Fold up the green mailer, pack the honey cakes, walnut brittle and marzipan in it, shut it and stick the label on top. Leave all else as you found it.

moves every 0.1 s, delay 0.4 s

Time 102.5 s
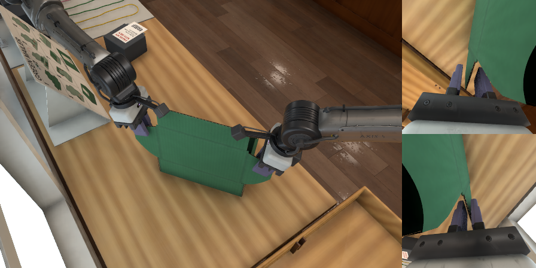C553 R466667378525597492467501406007e399603438 L538667353476597509533499595023e622589331

hold
R500500501500502500500 L500500500500497500500
R502500504500515500500 L501500505500485500500
R505500509500529501500 L502500510500471499500
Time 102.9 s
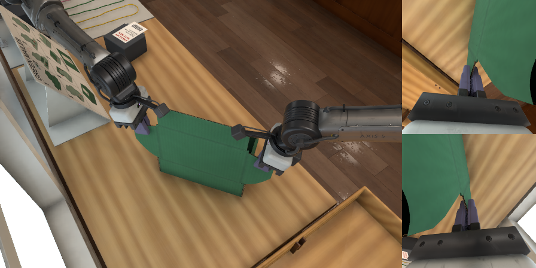C553 R466667378525597492467501406002e399603438 L538667353476597509533499595002e622589331

R508500511500536501500 L502500514500464499500
R508500510501537500500 L499500513500463499500
R509500507501538500500 L497500512500462499500
R510500507501538501500 L496500512500462499500
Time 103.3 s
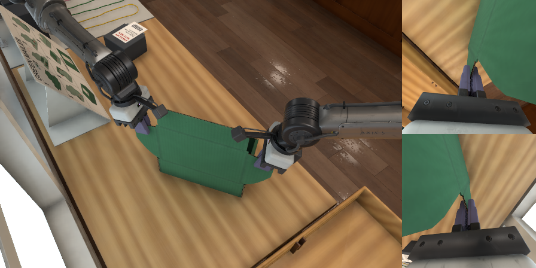C553 R467667378523597488453500412002e400604440 L538667354474597505518499598002e623589334

R512500505500537501500 L495500512500463499500e493513551
R512500504500537501500 L493500510500463499500e488513551
R512500501500537500500 L491500509500463500500
R512501501500537500500e540513513 L491501509500463500500
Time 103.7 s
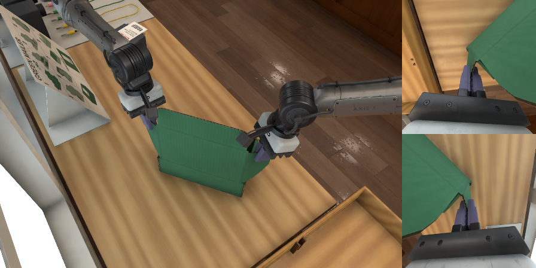C553 R470667383513597478413501450002e410609453 L538667359476597491463499593002e625594352

R513502503496535501500e540509516 L491502511496465502500
R513505507490532502500e539503524 L494505513491468504500
R512510515481521504500e527494534 L500510519482479508500e489489551
R509515522474509507500e515486540 L506515524475490510500e499487529
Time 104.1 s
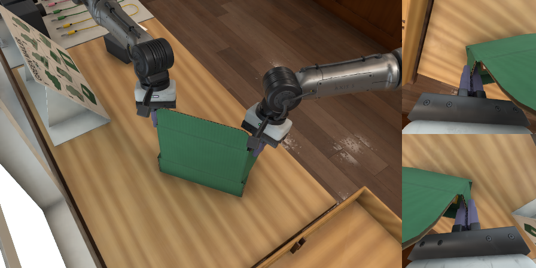C553 R475667384499597475400500503002e426615461 L535667363485597480419500559002e621599375

R508519524472504509500e507486533 L508519525473496510500e501496507
R507521522472502509500e507490521 L507522522473498510500e495508493
R506523519472501509500e511495512 L507523519474498510500e487517487
R506524518474501508500e514501502 L506524517475499510500e478521493
